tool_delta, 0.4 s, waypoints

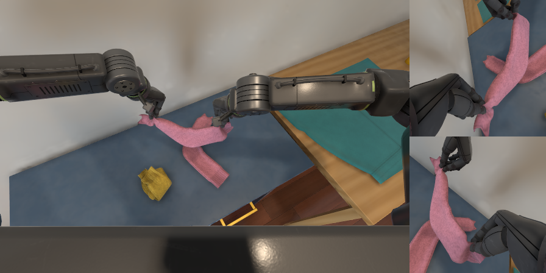R 47 478 320, 1 99 -12, -42 12 90, 0, tips 10 32 105, 14 42 105, 4 43 106, -11 38 102, -23 40 92. L -157 477 348, -27 95 -19, -56 -31 -77, 0, tips 12 -33 106, 17 -43 106, 4 -41 106, -11 -39 102, -23 -40 92. Base. Head 0 60. Camera 777, 0 87 50, 100 0 0

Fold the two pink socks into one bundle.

R535458506512511552500t505522491i502488495m500494497r500501500l500500500 L498457485512477550500t503476490i500512495m500507497l501499500 B500500500
